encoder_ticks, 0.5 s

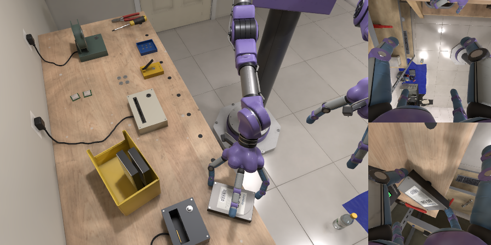R joints 59 -10 33 8 -74 -55, 900 -143 906, 50 -4 -86, 8 100 0, 143, tips 0 -84 179, 144 0 159, -1 79 179, -144 0 159. L joints 84 -10 30 115 152 -153, 780 132 1177, 0 2 -100, -15 -99 -2, 195, tips 0 110 179, 110 0 179, 0 -110 179, -110 0 179. Camera 1273 -240 1787, -57 -12 -81, -20 98 -1
2720,1935,2418,2142,1209,1424,143,0,-84,179,144,0,159,-1,79,179,-144,0,159,3005,1931,2387,3351,3774,310,195,0,110,179,110,0,179,0,-110,179,-110,0,179

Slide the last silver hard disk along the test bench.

2705,1934,2448,2141,1182,1447,126,0,-65,178,128,0,170,1,54,177,-128,0,170,3005,1931,2387,3350,3774,310,195,0,110,179,110,0,179,0,-110,179,-110,0,179
